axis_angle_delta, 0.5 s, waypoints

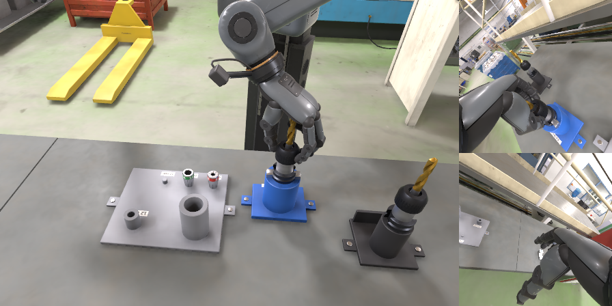R 561 -232 343, 0 0 -100, 100 0 0, 96, tips 17 -13 122, 29 106 124, 6 107 125, -18 107 121. L 572 286 150, 0 0 -100, 7 -100 0, 33, tips 16 -23 123, 26 -72 124, 6 -72 124, -13 -40 62. Base. Camera 1011 412 519, -66 -37 -65, -50 87 2

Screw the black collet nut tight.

right position: 0.0 0.1 0.0; rotation: -0.80 -0.60 -0.01 0.1
left position: 0.0 0.0 0.1; rotation: 0.00 0.00 -1.00 62.7; gripper: 1.8; thumb: 0.4 -3.3 -1.2; index: -0.1 1.8 -0.5; middle: 0.0 1.8 -0.6; ring: 0.0 -0.1 -0.5
base: 0.0 0.0 0.0
